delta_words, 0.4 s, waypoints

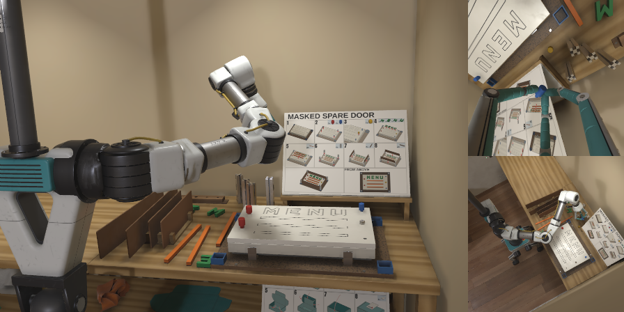R 109 363 1510, 33 93 13, -15 -8 99, 8, tips 0 -23 199, 4 1 200, -4 0 200. Base. Camera 609, -2 25 97, 100 6 0

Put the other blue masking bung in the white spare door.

R right 43 down 37 near 103 tipnear 4 ccw 27 tipleft 3 open 6t500509498i484492493m515493494 B500500500
